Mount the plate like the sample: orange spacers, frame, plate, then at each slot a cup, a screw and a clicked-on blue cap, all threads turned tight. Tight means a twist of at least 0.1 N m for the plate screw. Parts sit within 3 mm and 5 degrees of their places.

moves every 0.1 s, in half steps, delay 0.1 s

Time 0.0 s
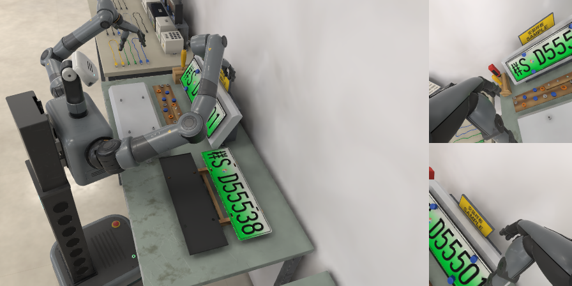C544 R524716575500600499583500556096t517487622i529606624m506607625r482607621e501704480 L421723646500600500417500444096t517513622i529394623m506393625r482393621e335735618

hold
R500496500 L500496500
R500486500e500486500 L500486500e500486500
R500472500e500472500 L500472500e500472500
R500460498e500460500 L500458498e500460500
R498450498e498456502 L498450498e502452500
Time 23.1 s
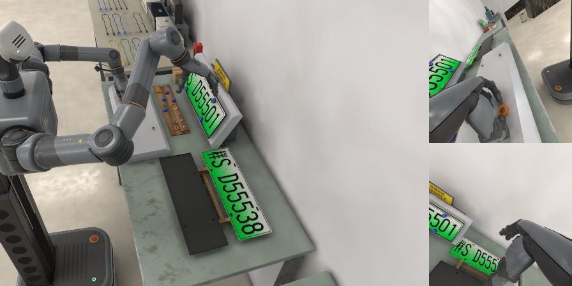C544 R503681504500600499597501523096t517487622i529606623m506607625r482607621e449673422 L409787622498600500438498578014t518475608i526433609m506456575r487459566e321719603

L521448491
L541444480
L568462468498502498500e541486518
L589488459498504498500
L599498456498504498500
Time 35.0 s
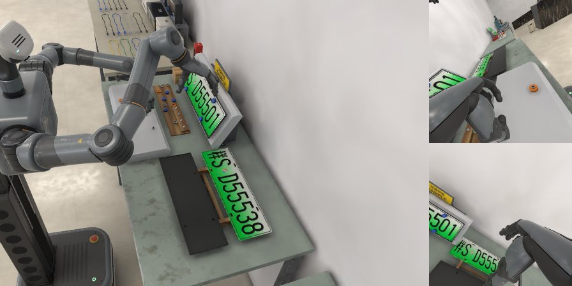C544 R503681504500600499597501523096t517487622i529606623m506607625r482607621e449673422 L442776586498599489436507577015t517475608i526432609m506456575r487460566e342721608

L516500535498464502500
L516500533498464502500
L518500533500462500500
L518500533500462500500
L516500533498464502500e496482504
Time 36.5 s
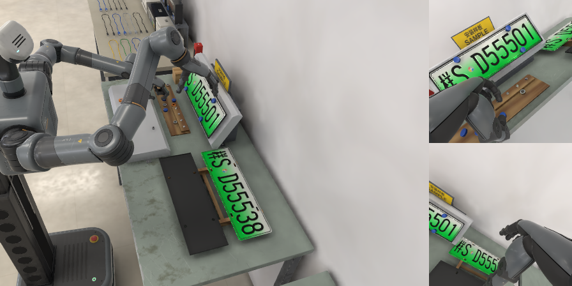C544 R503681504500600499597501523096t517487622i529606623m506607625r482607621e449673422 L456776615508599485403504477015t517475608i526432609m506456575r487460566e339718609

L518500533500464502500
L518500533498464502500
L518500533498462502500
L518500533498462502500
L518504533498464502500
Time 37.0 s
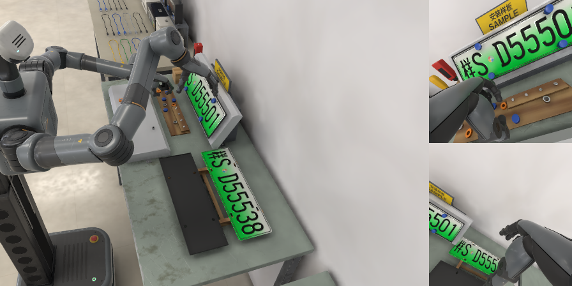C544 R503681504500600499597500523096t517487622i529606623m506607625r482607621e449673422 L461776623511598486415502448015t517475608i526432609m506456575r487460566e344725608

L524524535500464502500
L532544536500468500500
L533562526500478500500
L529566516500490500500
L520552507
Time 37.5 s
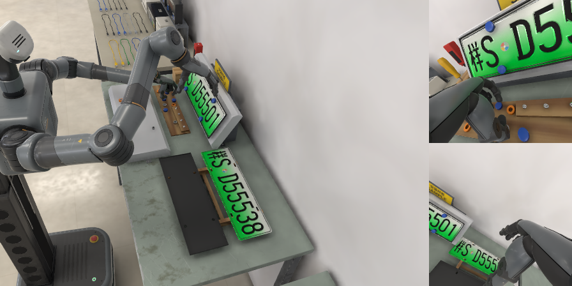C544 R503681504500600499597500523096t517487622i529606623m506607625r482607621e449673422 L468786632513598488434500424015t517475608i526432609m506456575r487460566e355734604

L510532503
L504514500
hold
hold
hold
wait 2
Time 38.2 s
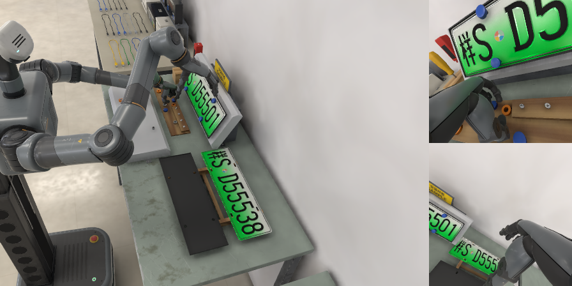C544 R503681504500600499597501523096t517487622i529606623m506607625r482607621e449673422 L471792633514598488435500424015t517475608i526432609m506456575r487460566e359738601

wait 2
L498498502
hold
L500500500
hold
L502502500
L506512504
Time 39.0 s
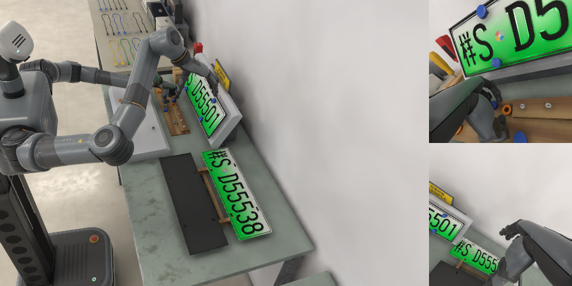C544 R503681504500600499597501523096t517487622i529606623m506607625r482607621e449673422 L471792634514598488435500424015t517475608i526432609m506456575r487460566e359738602

L512522509
L512524509
L508522504
L504518500e508502498
L502512498
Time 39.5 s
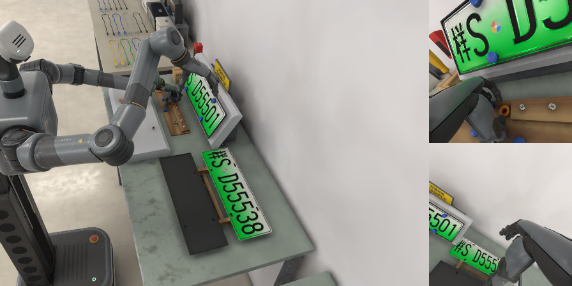C544 R503681504500600499597501523096t517487622i529606623m506607625r482607621e449673422 L473797635514598488435500424015t517475608i526432609m506456575r487460566e362740600

L500506500
L498504498
hold
Lt500497500i500503500
Lt500495500i499506500
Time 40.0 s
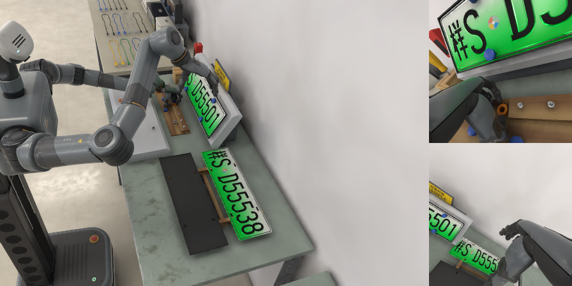C544 R503681504500600499597501523096t517487622i529606623m506607625r482607621e449673422 L473799635514598488435500424015t517475608i526432609m506456575r487460566e363740600

hold
Li499506500
Li500505500
Lt500502499i500502499
Lt501499498i500503497m500500498r500500498
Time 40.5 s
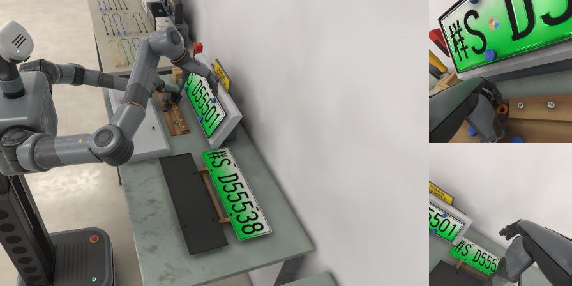C544 R503681504500600499597501523096t517487622i529606623m506607625r482607621e449673422 L473799635514598488435500424008t517472608i525438610m506456575r487460566e363740600

Lt501497498m500500497r500500497
Li500503499m500500497
Li500502500m500500497r500500497
Lm500500497r500500497
Lt500499500i500503499m500500497r500499498
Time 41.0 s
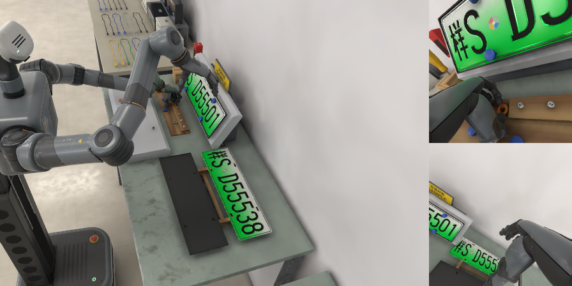C544 R503681504500600499597501523096t517487622i529606623m506607625r482607621e449673422 L473799635514598488435500424007t518471607i525439609m506456571r487460563e363740600

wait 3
L500502500
hold
hold
L500494500
L498484500t499498499
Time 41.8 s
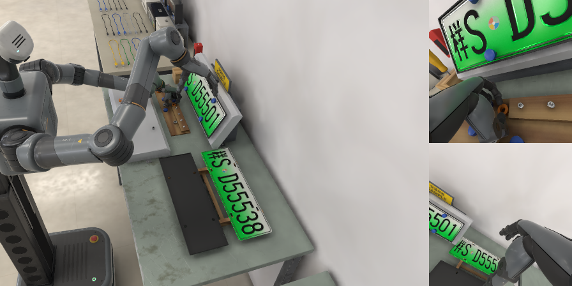C544 R503681504500600500597500523096t517487622i529606623m506607625r482607621e449673422 L473799635514598488435500424007t518471607i525439609m506456568r487459561e363740600

L492474500t500497499i500504499r500500499
L484466495t500497499
L480452493i500504498m500500499
L477442487
L472434472500498500500
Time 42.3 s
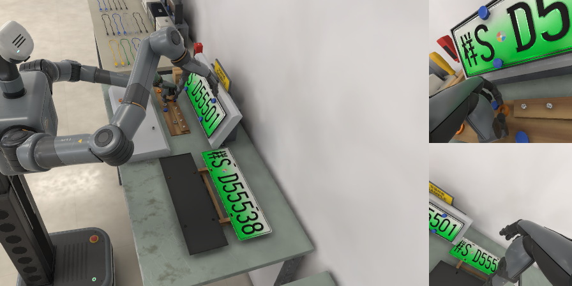C544 R503681504500600499597501523096t517487622i529606623m506607625r482607621e449673422 L470790634514598489435501424007t517472608i525440610m506456568r487459560e358737602

L469436454500496502500t500496498i500504498m500500499r500500499
L470456428500494502500
L475482408498494500500m500500498r500499498e474502498
L478496401498492500500i500505498e482510493
L478500399500492502500e491518489
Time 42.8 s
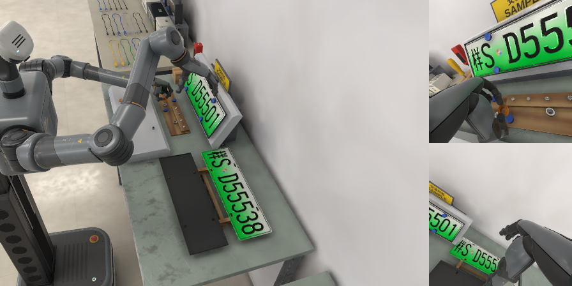C544 R503681504500600499597501523096t517487622i529606623m506607625r482607621e449673422 L462778616515598489438501421007t517472608i525439609m506456566r487458559e349734604

L480502399500492502500e497524488
L480502399498492500500e501526486
L480500399498492500500
L480500403500494500500
L481498413500494500500
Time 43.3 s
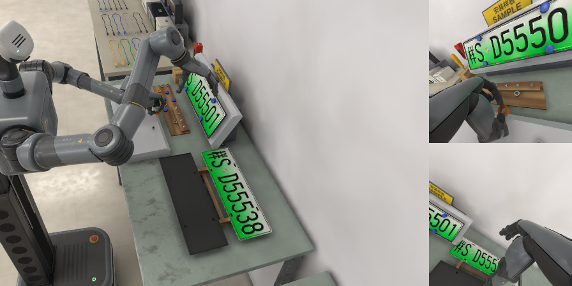C544 R503681504500600499597501523096t517487622i529606623m506607625r482607621e449673422 L456779589515598491445501417007t517472608i525439610m506456565r487458558e348740601

L484498427498494502500
L491500449
L494500472500498500500
L497500488
hold
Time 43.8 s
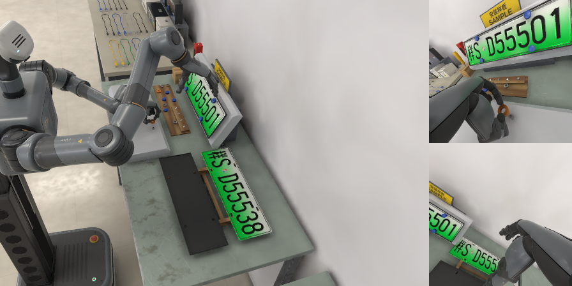C544 R503681504500600499597501523096t517487622i529606623m506607625r482607621e449673422 L453779575516598491448501414007t517472608i525439610m506456565r487458558e351746596

hold
L500500500
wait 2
L502514498500500502500e504498502
L504526496498500504500
L504528496498500504500
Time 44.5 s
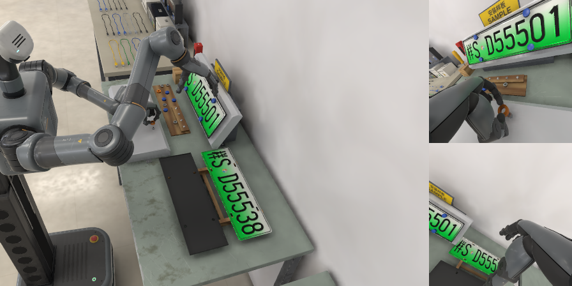C544 R503681504500600499597500523096t517487622i529606623m506607625r482607621e449673422 L453781574515599491448500414007t517472608i525439610m506456565r487458558e352746596

L504526496
L502518498500500502500
L500510500
L500510500
L500510500
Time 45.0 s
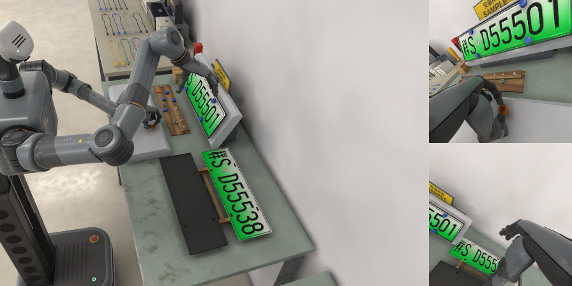C544 R503681504500600499597501523096t517487622i529606623m506607625r482607621e449673422 L454786574513599490448498414007t517472608i525439610m506456565r487458558e352748595

L500510500
L500510500
hold
hold
hold
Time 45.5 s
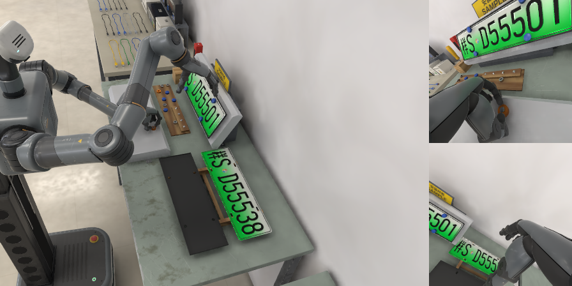C544 R503681504500600499597501523096t517487622i529606623m506607625r482607621e449673422 L454788574513599490448498414007t517472608i525439610m506456565r487458558e352748595

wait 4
Lt501498500i500503499
Lt499500500i500501500
Lt500501500i500499500
Lt500502500i500497500
Lt500503500i500496500
Lt501504500i501493500m500500505r500501504
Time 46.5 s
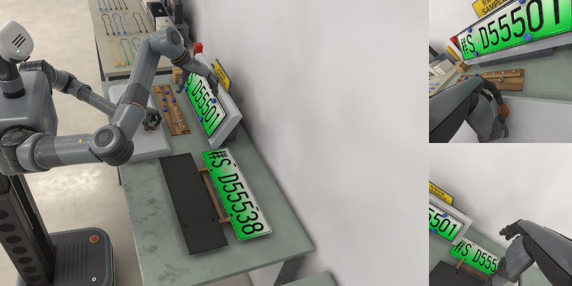C544 R503681504500600499597501523096t517487622i529606623m506607625r482607621e449673422 L454788574513599490448498414009t517473608i525438610m506456565r487458558e352748595

Lt500501499i500495499m500500506r500502506
Lm500500506r500502506
Lt500499500m500500505r500501504
Lr500500503
hold
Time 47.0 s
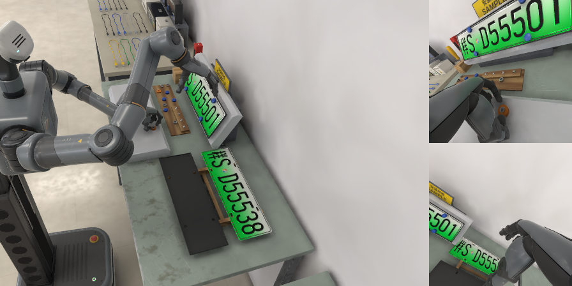C544 R503681504500600499597501523096t517487622i529606623m506607625r482607621e449673422 L454788574513599490448498414014t517475607i526432609m506456573r487460565e352748595

Lm500500501
hold
L500490500
L500474500
L500456508t500501500i500499500
L499440522502498502500e507478516
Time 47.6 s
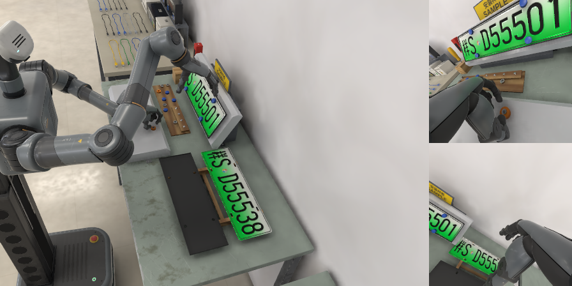C544 R503681504500600499597501523096t517487622i529606623m506607625r482607621e449673422 L454784574513599490448498414014t517475608i526432609m506456575r487460567e352748595

L497448546504494504500e505472520
L497472576506492506500
L496492596506490508500
L494500602507488510500
L494500602508488508500
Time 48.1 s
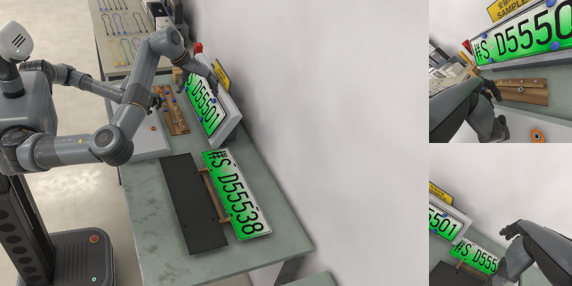C544 R503681504500600500597501523096t517487622i529606623m506607625r482607621e449673422 L453776592508600494454499411015t517476608i526431609m506456575r487460567e352742600

L496500600508488508500e495474516
L496500600508488508500e501474516
L496500600508490508500e503476514
L494500600508490508500
L494500602508488508500
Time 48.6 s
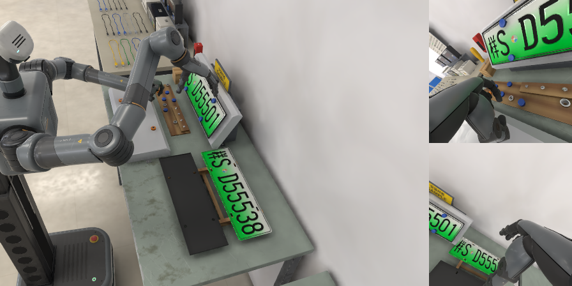C544 R503681504500600500597500523096t517487622i529606623m506607625r482607621e449673422 L452776620500600501464501407015t517476608i526431609m506456575r487460567e351735604

L496500600508488508500
L496500600510488509500
L496502600510488509500
L496502600510490509500e528484506
L496514594508490506500e532488502
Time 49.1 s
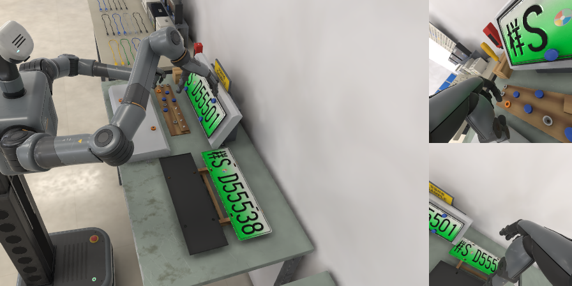C544 R503681504500600500597500523096t517487622i529606623m506607625r482607621e449673422 L450776644492599506473504404015t517476608i526431609m506456575r487460567e357732605

L495534586508490506500
L496554566506494506500
L500564538504496502500
L501558514
L500542502502500500500
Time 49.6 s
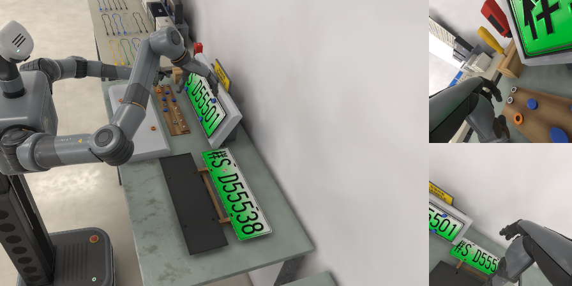C544 R503681504500600499597501523096t517487622i529606623m506607625r482607621e449673422 L449788665486598510481507402015t517476608i526431609m506456575r487460567e366733603

L498522498
L500508496
hold
L500500500
hold
L500500500
hold
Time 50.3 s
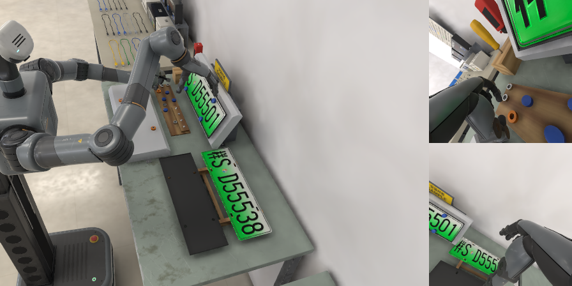C544 R503681504500600499597501523096t517487622i529606623m506607625r482607621e449673422 L449792665485598510480507402015t517476608i526431609m506456575r487460567e367735602

hold
L500512492
L501524486
L499526488
L500522494
L500518498
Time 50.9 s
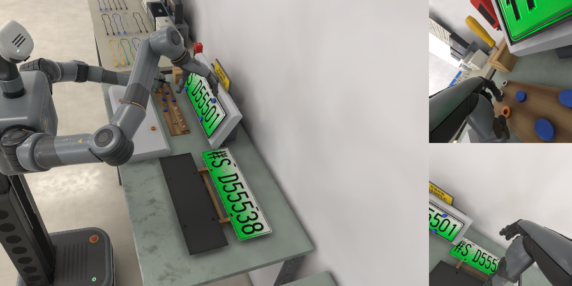C544 R503681504500600499597501523096t517487622i529606623m506607625r482607621e449673422 L449796663485598511480508402015t517476608i526431609m506456575r487460567e367737601

L500512498
L500506500
L500502500
hold
Lt501497500i500503500
Lt500495500i499508500
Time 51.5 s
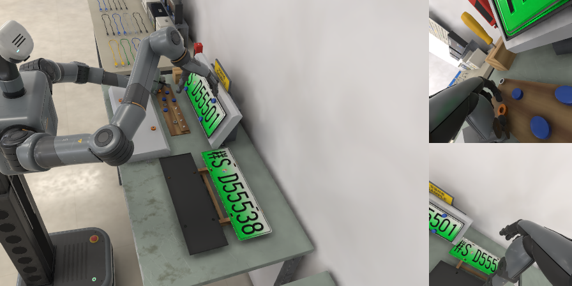C544 R503681504500600499597501523096t517487622i529606623m506607625r482607621e449673422 L449799663485598511480508402015t517475608i526431609m506456575r487460567e367738600

hold
hold
Lt500501500
Lt501501499i500502499m500500499
Lt501499499i500504498m500500497r500500497
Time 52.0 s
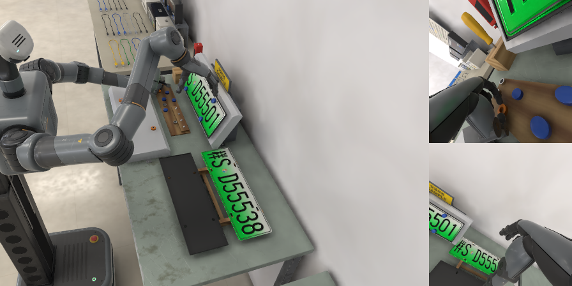C544 R503681504500600499597501523096t517487622i529606623m506607625r482607621e449673422 L449799663485598511480508402008t517472608i525439609m506456575r487460567e367738600

hold
Lt500496499i500504499m500500497r500500497
Lm500500497r500500497
Lm500500497r500500497
L500500500m500500497r500500497
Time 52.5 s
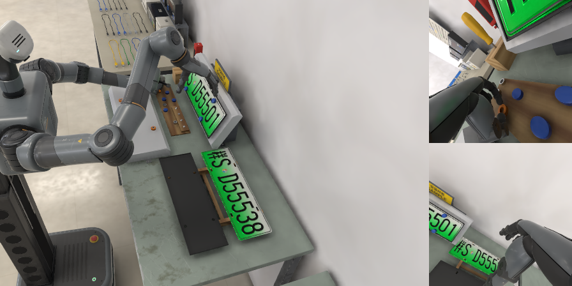C544 R503681504500600500597501523096t517487622i529606623m506607625r482607621e449673422 L449799663485598511480508402007t517472608i525439609m506456571r487460563e367738600

L500492500m500500497r500500497
L500482500
L500468500m500499498r500499498
L498454498e487480515
L494432494500502500500e477472521
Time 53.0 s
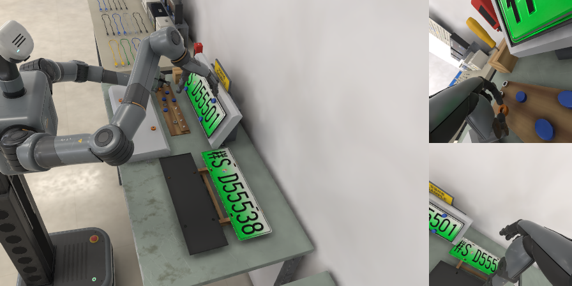C544 R503681504500600499597501523096t517487622i529606623m506607625r482607621e449673422 L449794663485598511480508402007t517472608i525439609m506456566r487459558e367737601

L489420483500506500500e465468522
L475434454500516500500
L460460426498524500500
L451484411498528500500
L449496409498530500500
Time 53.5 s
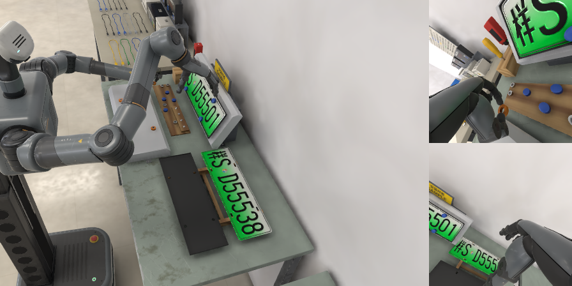C544 R503681504499600499597501523096t517487622i529606623m506607625r482607621e449673422 L443778651488598513467508406007t517472608i525439609m506455566r487459558e353729607

L455502417498528502500
L464502432498524502500
L477502453498516500500
L486502471498510500500
L493502488
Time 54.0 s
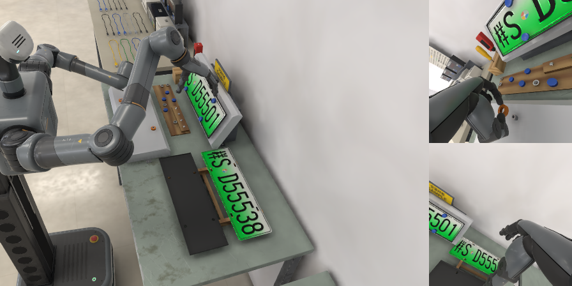C544 R503681504500600499597501523096t517487622i529606623m506607625r482607621e449673422 L434778634491598515448508415007t517472608i525439609m506455566r487459558e335723607

hold
L500500500
hold
hold
L500512500498500498500
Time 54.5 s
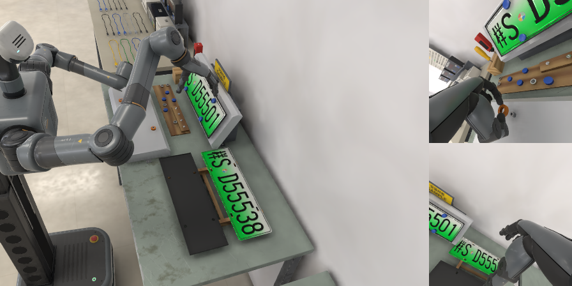C544 R503681504500600499597501523096t517487622i529606623m506607625r482607621e449673422 L433778632491598515447507416007t517472608i525439609m506455566r487459558e333722607

L500526500494500498500
L498530500492500498500
L500524498494500496500
L500516500
L500510502e500498500
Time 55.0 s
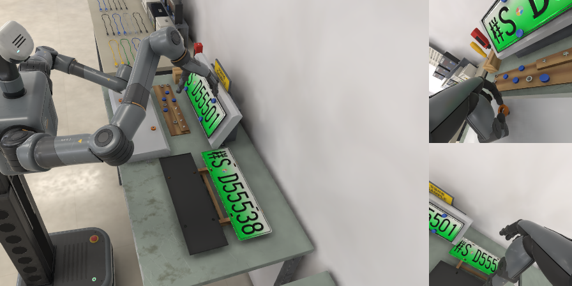C544 R503681504500600499597501523096t517487622i529606623m506607625r482607621e449673422 L433784632493599510447505415007t517472608i525439609m506455566r487459558e333725606

L500508502
L500508500
L500510500
L500510500
hold
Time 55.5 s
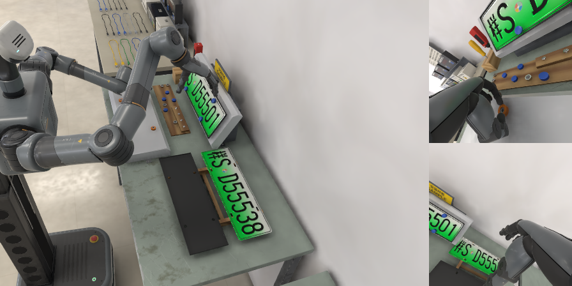C544 R503681504500600499597501523096t517487622i529606623m506607625r482607621e449673422 L433787633493599510447505415007t517472608i525439609m506455566r487459558e333725605

hold
hold
Lt500499500i500502499
Lt500499500i500501500
Lt500501500i500499500
Lt500502500i500498500
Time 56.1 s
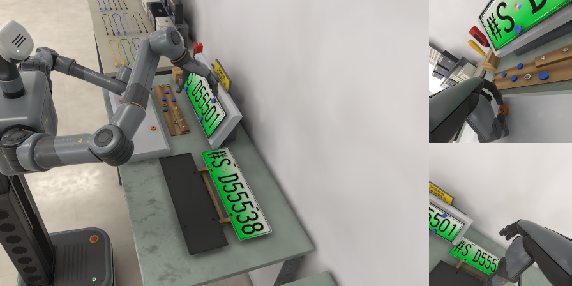C544 R503681504500600499597501523096t517487622i529606623m506607625r482607621e449673422 L433787633493599510447505415008t517472608i525439609m506455566r487459558e333726605

Lt500503500i500497500
Lt500504500i500494500m500501504r500501504
Lt500501500m500500506r500501505
Lm500500506r500501506
Lm500500505r500500505
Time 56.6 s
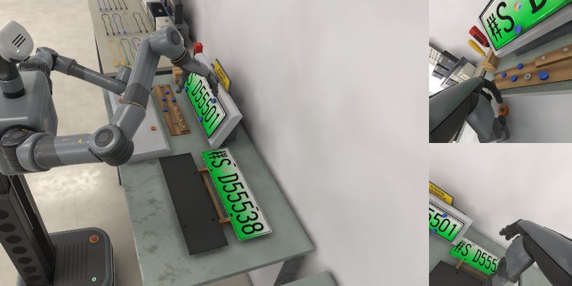C544 R503681504500600499597501523096t517487622i529606623m506607625r482607621e449673422 L433787633493599510447505415014t517475608i526434609m506456569r487460561e333726605

hold
Lr500500502
Lm500500501
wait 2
L500482500
L500462500
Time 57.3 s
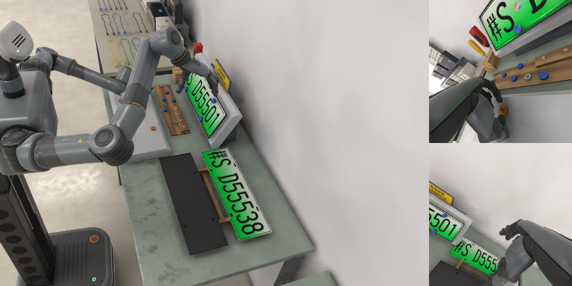C544 R503681504500600499597501523096t517487622i529606623m506607625r482607621e449673422 L433787633493599510447505415013t517475608i526433610m506456575r487460566e333726605

L500444500
L498436500
L500446498
L500466500
L500484500
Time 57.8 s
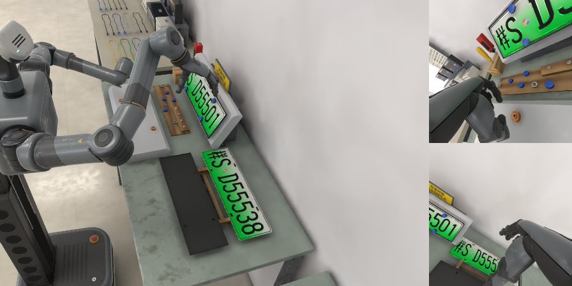C544 R503681504500600499597501523096t517487622i529606623m506607625r482607621e449673422 L433775633494599510447505415013t517475608i526433610m506456575r487460566e332720607

hold
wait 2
Lt500501501i500499502m500500501
Lt500506508i501491510m500499512r500501505
Lt500520514i502477515m500487533r500499524
Lt500530513i503469511m500456546r499473549
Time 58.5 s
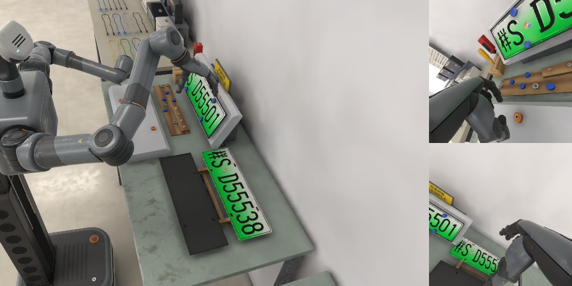C544 R503681504500600499597501523096t517487622i529606623m506607625r482607621e449673422 L433772632493599510447505415017t517476610i526430614m506456578r487460568e332719607

Lt500530506i502475504m500443536r496445549
Lm500457515r495437527
Lt500509499i501494499m500476501r497463506
L500500500m500489499r498481497
hold
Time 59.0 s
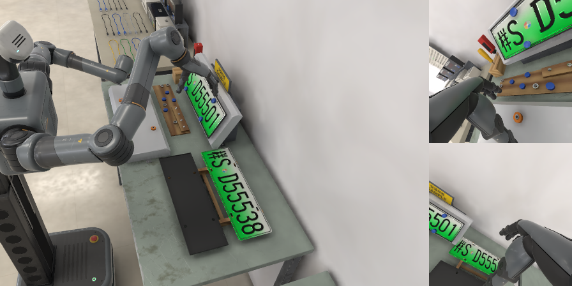C544 R503681504500600499597501523096t517487622i529606623m506607625r482607621e449673422 L433772632493599510447505415096t517512622i529396624m506399625r483401623e332719607

R503500488t500505501i499495501m500494500r500495500 L505500490500502500500t500493502i499505501m500506500r500502499e504496502
R508500470t500511502i499489501m500489500r501489500 L514498473498504500500t500492502i499509501m500511500r501510500e510500503
R513498443502500500500t500506502i500497501m500498500r501494500 L527498448496508498500i500503500r500505500e518506503
R521498415t500527503i499486502m500491500r501494500 L539498424496514498500i500501499r500505500e526512504
R528500397504500500500t500503500i500497500m500496500 L546498409496516498500i500501499
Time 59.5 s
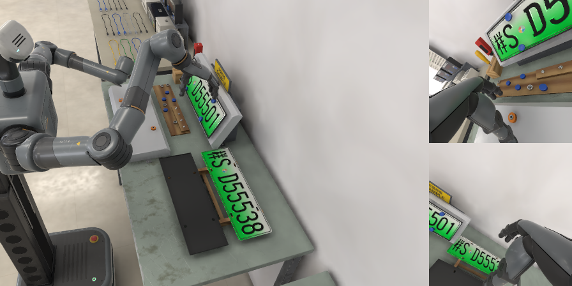C544 R504681498500600500597500523087t517495624i528598625m506599625r483598621e448674417 L436772627494599509444504417086t517506623i528404626m506403625r483402621e334720607

R528500394t500513501i500493501 L550496403494518496500t500499500
R526500395502500502500t502530496i499484500m500491500 L552498401492518496500t500502500i500499500
R526498395502502502500t500495499i500502499m500499500 L550500403494518498500t500497501i500503501m500502500
R526498395504502500500t500509499i500494500m500494500e468504440 L550500405494518498500t500497500i500501500m500501500e557532491
R528500396t499476499i501512499m500505500e465502444 L550498405494518496500t500498500e557530489
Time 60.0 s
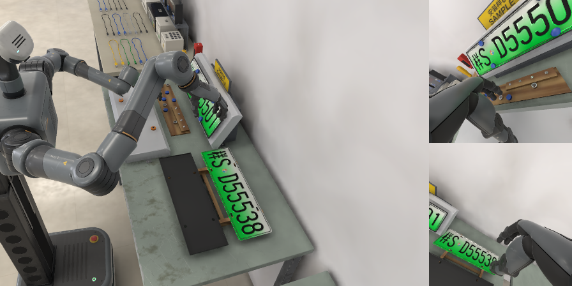C544 R511681470499600503597500522048t518522625i527583626m506590625r483595621e442678398 L450772601498600505432502427084t517505624i528404625m506405625r483405621e346728607

R528500394502500500500i501507499m500504500 L550498401494518496500t500497501i500502500e559534485
R526500393502500500500t500484498 L550498401492518496500t500496500i500503500m500501499e563536480
R526500395502500500500 L550498405492518498500t500499499i500499500m500499500e564532476
R528500396502500500500 L550500405494518498500t500502499i500499500m500501500e566528472
R528506396504500500500 L550500405494516496500t500505499i500498500m500499500e566526470
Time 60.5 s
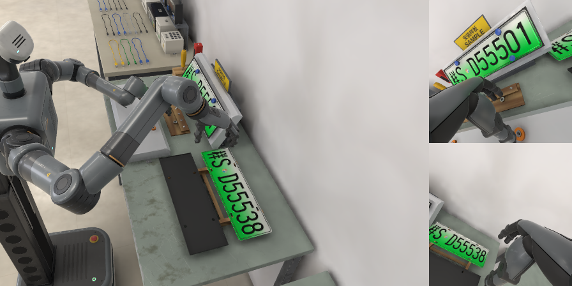C544 R518681441499600505597500522079t517499624i528594625m506595625r483595621e433679385 L463772574501600500421500439075t517499625i528407625m506406624r483405621e363737602

R526518397 L550498403494516496500t500501500e566524466
R524538407502502500500 L548504405494518496500t500495500i500502500m500501500e562522462
R521562423 L548516407494518496500t500494501i500503500m500502500e557520459
R515584443 L539536424494514498500e540520464
R510598469500500500500 L525556451496508498500t500503499i500498500m500499500e518522471
